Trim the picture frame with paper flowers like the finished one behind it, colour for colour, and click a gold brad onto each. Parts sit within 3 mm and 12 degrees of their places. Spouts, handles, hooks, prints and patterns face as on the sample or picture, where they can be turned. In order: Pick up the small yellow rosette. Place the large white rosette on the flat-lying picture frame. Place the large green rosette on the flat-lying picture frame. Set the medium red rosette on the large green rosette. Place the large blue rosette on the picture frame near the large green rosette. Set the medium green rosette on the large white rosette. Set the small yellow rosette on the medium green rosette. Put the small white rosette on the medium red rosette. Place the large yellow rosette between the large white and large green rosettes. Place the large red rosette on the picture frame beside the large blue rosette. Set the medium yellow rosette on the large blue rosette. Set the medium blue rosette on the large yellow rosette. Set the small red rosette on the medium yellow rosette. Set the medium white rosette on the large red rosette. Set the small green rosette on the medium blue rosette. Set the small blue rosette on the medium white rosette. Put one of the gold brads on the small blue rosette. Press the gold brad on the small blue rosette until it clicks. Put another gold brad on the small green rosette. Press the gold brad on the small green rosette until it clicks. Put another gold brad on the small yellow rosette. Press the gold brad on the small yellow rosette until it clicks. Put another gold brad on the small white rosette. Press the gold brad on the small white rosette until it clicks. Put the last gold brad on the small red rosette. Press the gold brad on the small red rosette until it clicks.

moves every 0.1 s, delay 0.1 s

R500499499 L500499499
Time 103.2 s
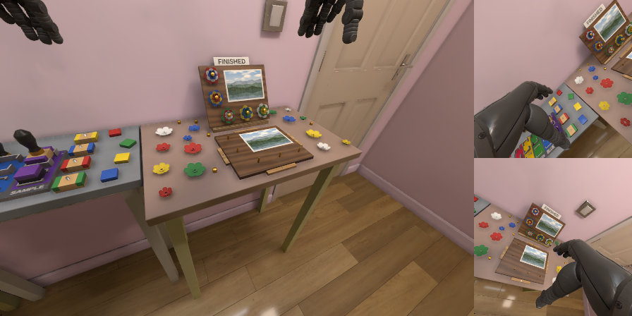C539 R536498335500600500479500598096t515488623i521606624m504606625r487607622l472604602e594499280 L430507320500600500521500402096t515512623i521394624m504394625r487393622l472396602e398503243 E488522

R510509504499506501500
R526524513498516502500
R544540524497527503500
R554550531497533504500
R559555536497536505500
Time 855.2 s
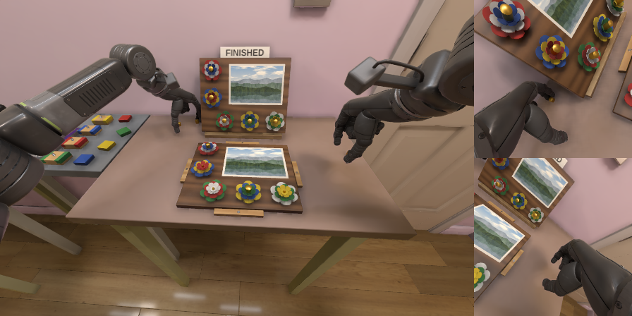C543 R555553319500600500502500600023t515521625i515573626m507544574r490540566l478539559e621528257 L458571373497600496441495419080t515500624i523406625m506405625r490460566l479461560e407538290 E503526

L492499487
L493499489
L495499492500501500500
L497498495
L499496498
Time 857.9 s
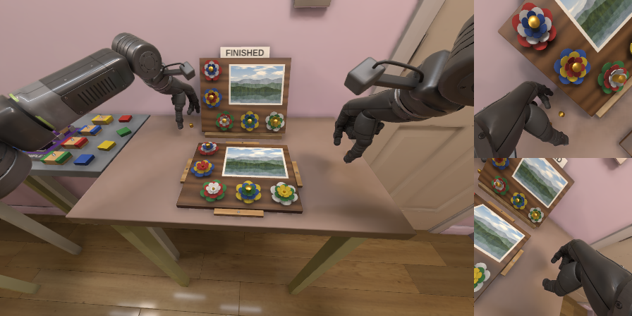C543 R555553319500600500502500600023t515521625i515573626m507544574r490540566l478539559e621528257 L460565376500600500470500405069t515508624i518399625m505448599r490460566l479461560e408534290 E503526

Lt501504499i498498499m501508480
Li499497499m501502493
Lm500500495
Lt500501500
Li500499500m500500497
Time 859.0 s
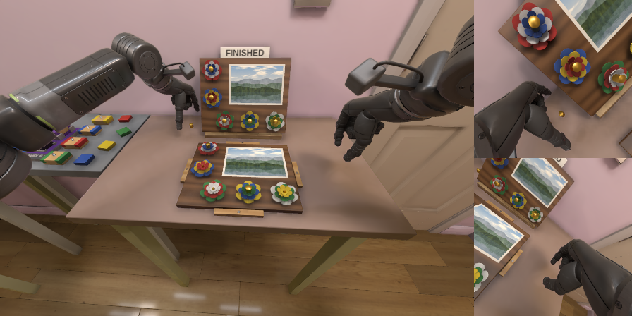C543 R557554320500600500502500600015t515526625i515568626m507544574r490540566l478539559e622530257 L460565376500600500470500405072t516512623i515395624m506456574r490460566l479461560e408534290 E503526

R522510518t500503499i500496499m499500499r500500499
R526512522500501500500i500497500m499500500r500500501
R528514524r500500501
R527515524501501500500
R523514520501501500500
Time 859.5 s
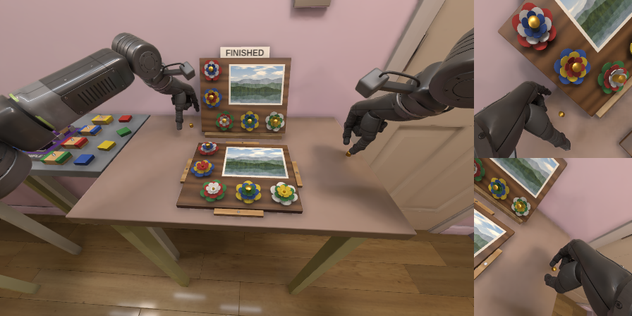C543 R569561331500600499504501600009t516530624i515564626m506544574r490540566l478539559e624535255 L460565376500600500470500405072t516512623i515395624m506456574r490460566l479461560e408534290 E503526

R518512515
R511508509
R505506504
hold
R500500499500501499500
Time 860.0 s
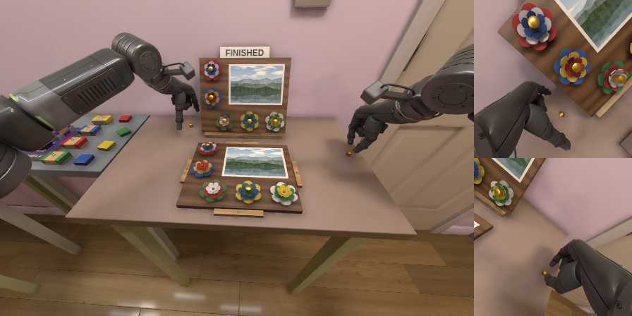C543 R576566337500600500504500600009t516530624i515564626m506544574r490540566l478539559e625537254 L460565376500600500470500405072t516512623i515395624m506456574r490460566l479461560e407534290 E503526

hold
hold
R499502498502500500500
R499506497504500500500
R499509498504500500500
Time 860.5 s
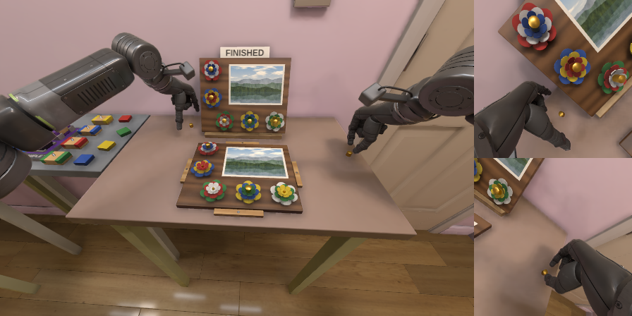C543 R576567337501600501505499600009t516530624i515564626m506544574r490540566l478539559e626538253 L460565376500600500470500405072t516512623i515395624m506456574r490460566l479461560e407534290 E503526

R499509499t499501501i500496500
R499506499t499503501i500494500
R499504499t500504500i501494499
Rt500506500i501493500
Rt500502500i500497500
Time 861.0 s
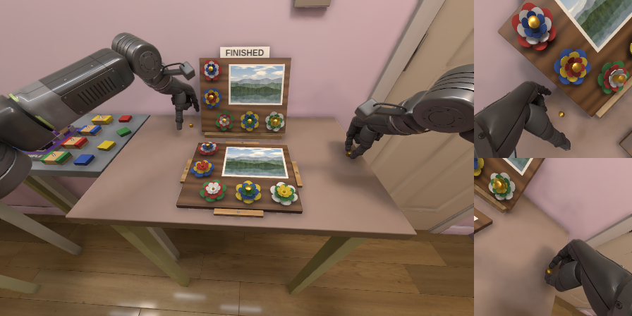C543 R576571337500600504505496600003t515533625i516558626m506544574r490540566l478539559e626540252 L460565376500600500470500405072t516512623i515395624m506456574r490460566l479461560e407534290 E503526

Rt501505498i501495498r500500499
Rt501508497i501493496m501500497r500500497l501501498
Ri501493497
Rt501509498i501492498m500500497r500500497l501501497
Rm500500497r500500497
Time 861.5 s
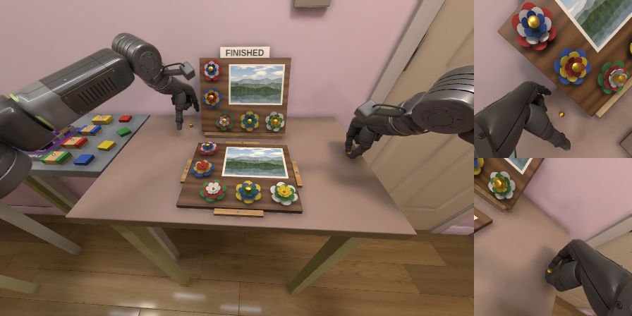C543 R576571337500600504505496600002t515534624i516557625m507544571r490540564l479540557e626540252 L460565376500600500470500405072t516512623i515395624m506456574r490460566l479461560e408534290 E503526

R500498499m500500497l500500498
R500495499m500500497r500500497l500500498
R499491498
R493485495500498500500m500500497r500500497l500501498
R487482491500495500500
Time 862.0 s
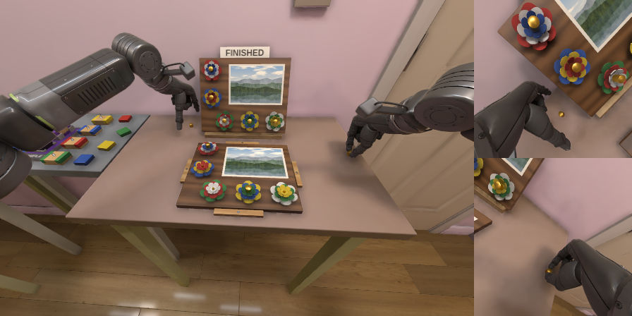C543 R576569337500600504505496600002t515534625i516557626m506544567r491540560l479540554e626539253 L460565376500600500470500405072t516512623i515395624m506456574r490460566l479461560e407534290 E503526

R477483485500491500500e498492502
R468487479500488500500m500500498r499501499l500501499e497492503
R461491474500485500500e497493503
R458493472500484500500
R456494471500483500500
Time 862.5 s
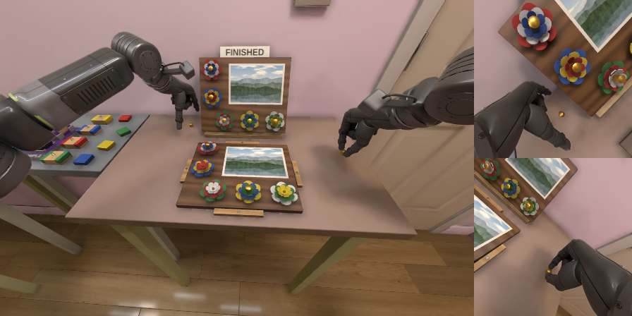C543 R561562327500600504485496599002t515534625i516557626m507544564r490541558l478542552e625535254 L460565376500600500470500405072t516512623i515395624m506456574r490460566l479461560e407533290 E503526

R456495472499483500500
R457495472499483500500
R458495472500483501500
R460495472500484501500
R463495475500486500500
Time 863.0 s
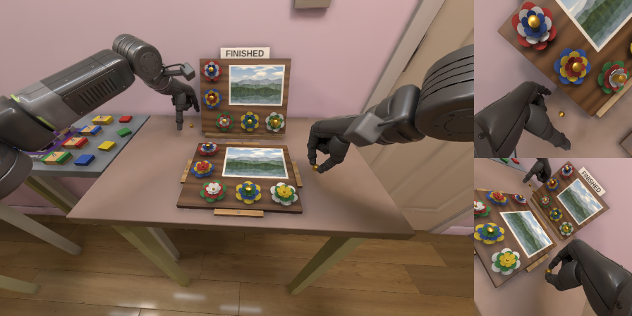C543 R539561313498600504457496590002t515534625i516557626m507544564r490541558l478542552e620533260 L460566376500600500470500405072t516512623i515395624m506456574r490460566l479461560e408534290 E503526

R468496479500488500500e488492513
R474497483500490500500
R484498488500493501500
R490498493500496501500
R496498496
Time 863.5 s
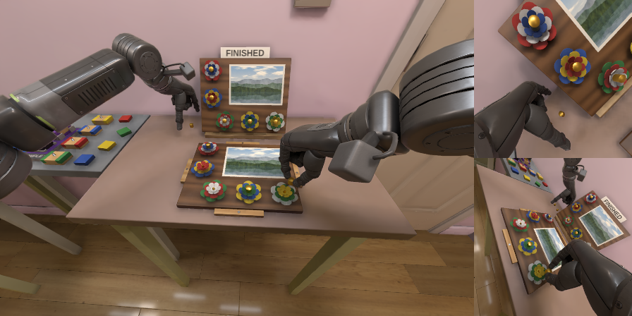C543 R526559305498600504441496581002t515534625i516557626m507544564r490541558l478542552e616530265 L460566376500600500470500405072t516512623i515395624m506456574r490460566l479461560e408534290 E503526

hold
R500499499
hold
hold
R499501499
R498503498
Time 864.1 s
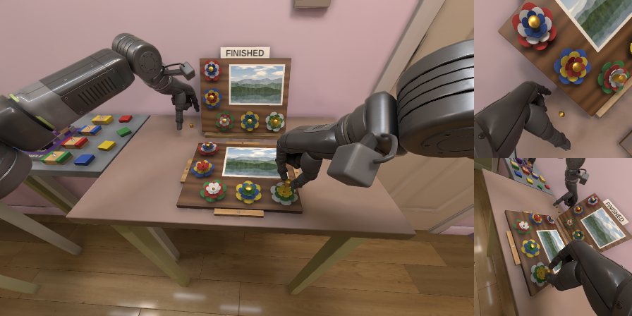C543 R525560304497600504441496580002t515534625i516557626m507544564r490541558l478542552e616530265 L460566376500600500470500405072t516512623i515395624m506456574r490460566l479461560e408534290 E503526

R498506498
R498507498
R499507498
R500505499
R500504499
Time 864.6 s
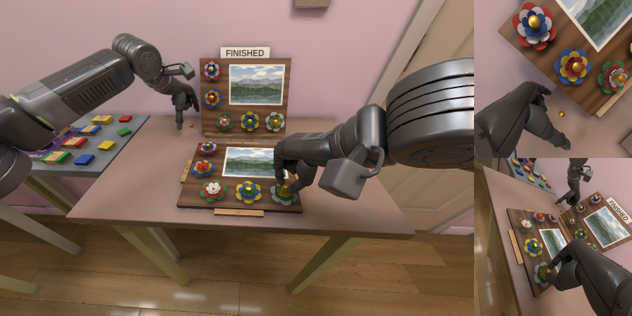C543 R524563304497600503441496580002t515534625i516557626m507544564r490541558l478542552e616532266 L460566376500600500470500405072t516512623i515395624m506456574r490460566l479461560e408534290 E503526

R500503499
R500502499
Rt500506498i501493498r500501500
R500500499t500502499i500498499
Rt500499500i500501500r500499500
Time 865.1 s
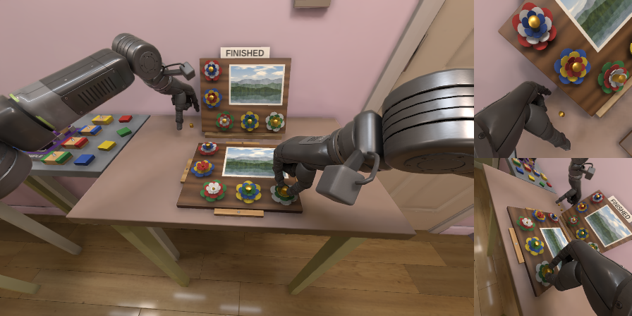C543 R524564304497600503441496580003t515533624i516557626m507544564r490542558l478542552e616533266 L460566376500600500470500405072t516512623i515395624m506456574r490460566l479461560e408534290 E503526

Rt500499500i500502500r500499500
Rt500498500i500502500
Rt500498500i499503500
Rt500496500i499506500m500500502r500500501l500499501
Rt500498500i499504500m500498504r500500503l500498504
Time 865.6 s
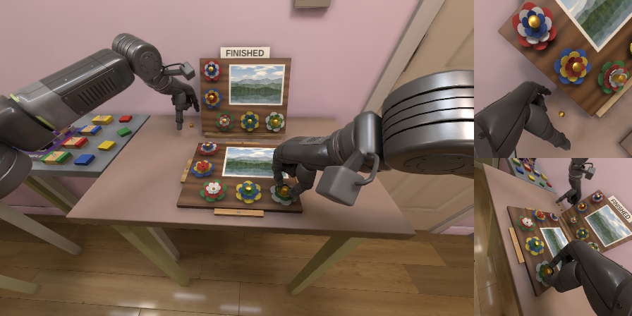C543 R524565304497600503441496580008t515530625i515561626m507544564r490541558l478541552e616533266 L460566376500600500470500405072t516512623i515395624m506456574r490460566l479461560e408534290 E503526

Rm500499507l500500503
Rt500501500l500500503
Rm500501504r500500502
Rm500500502l500500502
Rm500500502r500500502
Rm499500502r500500502
